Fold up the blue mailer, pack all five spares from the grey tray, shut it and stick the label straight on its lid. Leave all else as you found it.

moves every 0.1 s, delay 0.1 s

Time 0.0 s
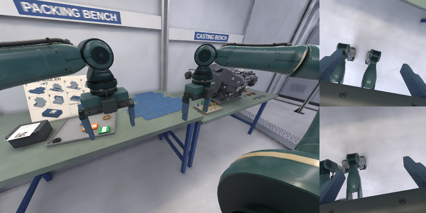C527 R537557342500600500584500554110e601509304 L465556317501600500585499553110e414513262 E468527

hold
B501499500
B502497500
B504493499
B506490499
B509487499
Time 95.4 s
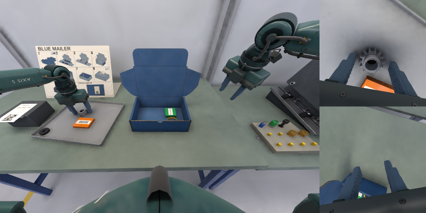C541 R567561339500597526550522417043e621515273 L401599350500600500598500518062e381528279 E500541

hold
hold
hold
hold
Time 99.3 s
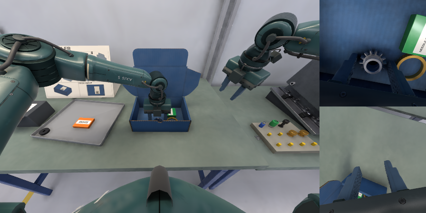C541 R568561339500597526550522417043e621515273 L498600334500600500600500500057e433520308 E500541

L500457500
L497449501500500500511e494475490
L482453503e483477487
L464465505500500500525e470485486
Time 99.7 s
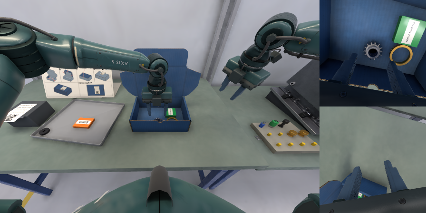C541 R567561339500597526550522417043e621515273 L498583334500600500600500500058e430512305 E500541

L451482507e461495486
L447495507500501500520e459501485
L443501506
L441501506500501501507
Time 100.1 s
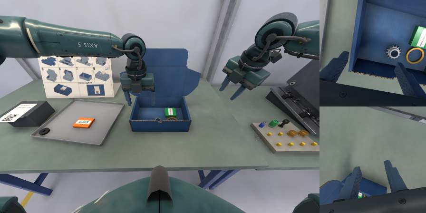C541 R567561339500597526550522417043e621515273 L478573337501600500600499499092e414508299 E500541

L440503502499502501500
L438504497e459509473
L437505494500502500500e460510469
L437506494500503500500e463513468
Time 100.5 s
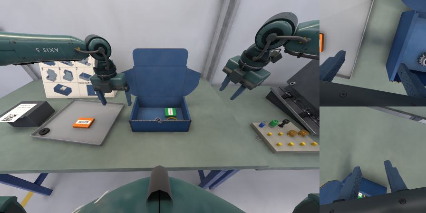C541 R568561339500597526550522417043e621515273 L451574338500600500600500497099e395512288 E500541

L437507494500503501500e467515468
L439506494500503501500e472515469
L441510493e476516470
L449514495500502501500
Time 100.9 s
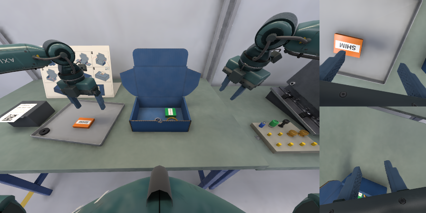C541 R567561339500597526550522417043e621515273 L424577335501600500600499492099e380519274 E500541

L469521497
L490525499
L499516500
L500505500
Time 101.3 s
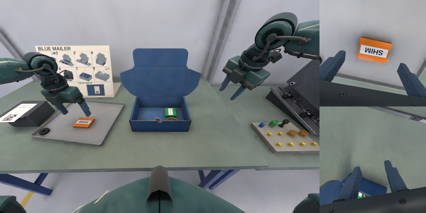C541 R568561339500597526550522417043e621515273 L409586334500600500600500490099e375525267 E500541

hold
hold
L502507500500498500495
L503515500500497500492
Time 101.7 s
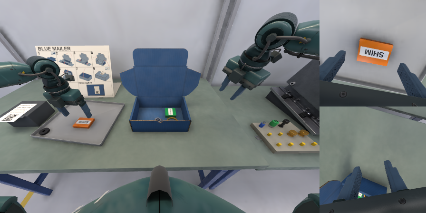C541 R568561339500597526550522417043e621515273 L409587333500600500600500491099e375525267 E500541

L502519500500497500500
L502520500
L501519500
L500516500
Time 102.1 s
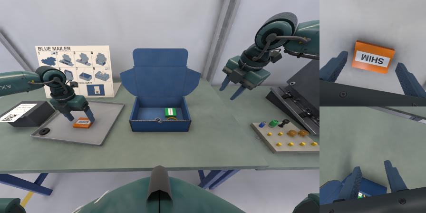C541 R567561339500597526550522417043e621515273 L410596333500600500600500494091e375527268 E500541

L500509500
hold
hold
L500500500500500499477
hold
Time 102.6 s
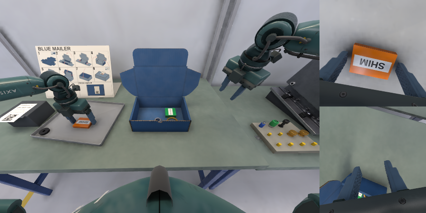C541 R567561339500597526550522417043e621515273 L410599334500600500600500494091e375529269 E500541

L500501500
hold
hold
hold
L500488500e501492499
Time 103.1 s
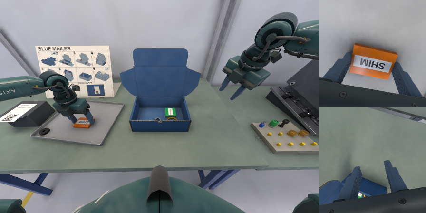C541 R567561339500597526550522417043e621515273 L410599334501600500600499494074e375529269 E500541

L502474500e501489498
L509461501500499501500
L520457502
L538467504
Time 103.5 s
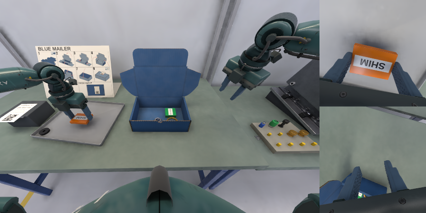C541 R568561339500597526550522417043e621515273 L412589334500600500600500495074e375525268 E500541

L554480506500499500500e522481527
L560488507e528480531
L561489507500498499500e531483531
L562490507e535485531
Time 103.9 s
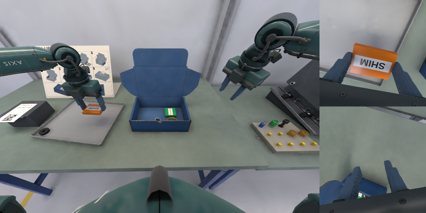C541 R567561339500597526550522416043e621515273 L433578336499600500600501496074e384517279 E500541

L561491507500499499500e538487530
L560492510500499499500e543489530
L560494514500499500500
L560496519
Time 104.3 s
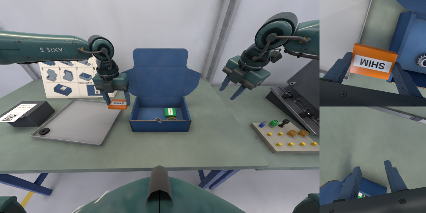C541 R567561339500597526550522417043e621515273 L460574339500600500600500498074e402511293 E500541

L556500522501499499500
L547510520
L535519515
L519527509e520512509
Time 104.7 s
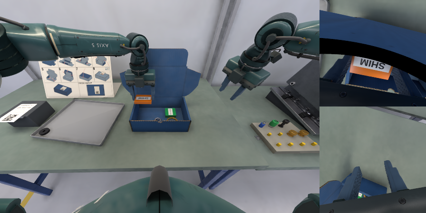C541 R567561339500597526550522417043e621515273 L484575348500600499600500500074e424512304 E500541

L506531504e508512506
L500532502e501512504
L499532501e501515505
L499529500e500514504
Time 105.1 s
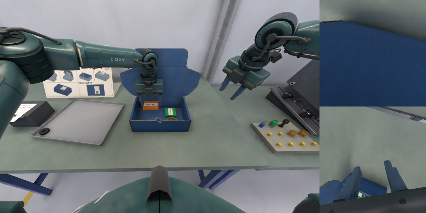C541 R568561339500597526550522417043e621515273 L490588350500600500600500500074e430518307 E500541

L499526499
L500517499
L500509500500500500511
L500504500
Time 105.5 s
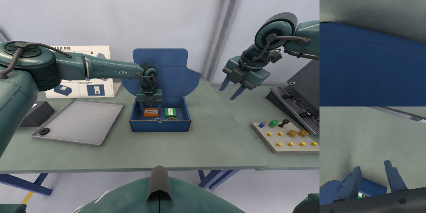C541 R567561339500597526550522417043e621515273 L490599350501600500600499500074e430523309 E500541

hold
L500500500
hold
hold
L499488501
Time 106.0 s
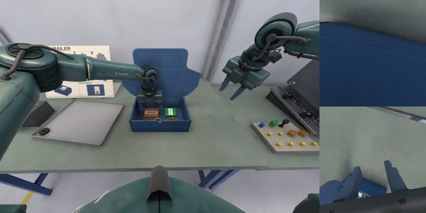C541 R567561339500597526550522417043e621515273 L490600350500600500600500500085e430524309 E500541

L499474501500500501500
L500458501
L497449499500499500492
L482454491500496500500
